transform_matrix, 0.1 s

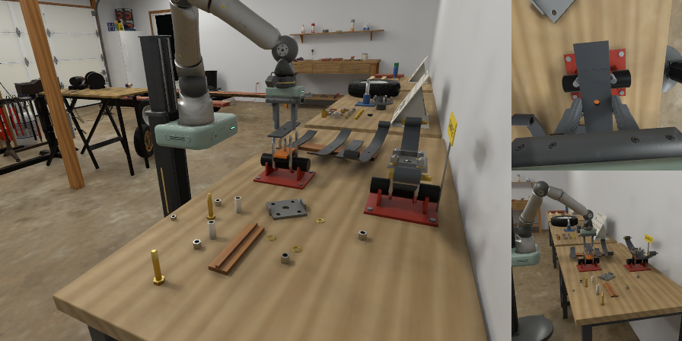R 491 -162 978, 0 0 -100, -100 2 0, 45. Base. Camera 825 -1080 1216, -40 84 -37, 91 42 -3
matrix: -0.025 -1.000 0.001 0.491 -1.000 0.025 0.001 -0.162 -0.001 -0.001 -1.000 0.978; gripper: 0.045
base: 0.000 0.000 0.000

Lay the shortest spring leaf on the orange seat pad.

matrix: -0.016 -1.000 0.000 0.492 -1.000 0.016 0.002 -0.160 -0.002 0.000 -1.000 0.959; gripper: 0.035
